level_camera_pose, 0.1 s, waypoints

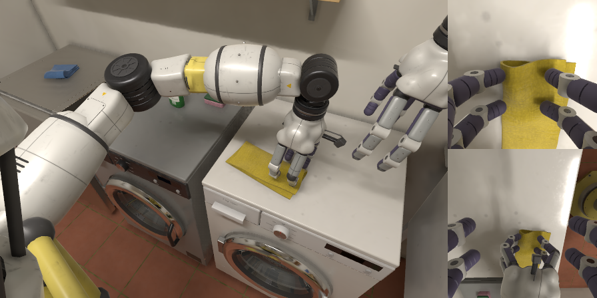R 366 454 469, -16 98 9, -47 0 -88, 149, tips 29 -87 234, 29 87 235, -29 88 235, -29 -88 234. L 198 668 540, -3 100 2, -58 0 -81, 61, tips 30 47 233, 29 -39 232, -29 -40 232, -29 43 232. Camera 704, -3 73 69, 100 4 0
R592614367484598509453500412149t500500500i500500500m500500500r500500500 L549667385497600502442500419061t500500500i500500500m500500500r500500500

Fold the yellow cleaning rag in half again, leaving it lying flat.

R592614367484598509453500412150t500499500 L549661385497600502442500419082t500508501i500484502m500484502r500512502
